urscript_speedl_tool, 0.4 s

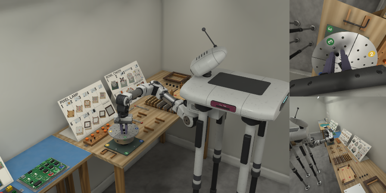R -152 1077 1666, 0 100 0, -100 0 8, 17. Base. Camera 2063, -1 45 89, 100 2 0

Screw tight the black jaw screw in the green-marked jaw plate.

speedl(in_tool([0.001, 0.000, -0.002, 0.00, 0.01, -2.24]), a=5)
rq_move(216)
set_base([0.000, 0.000, 0.000])
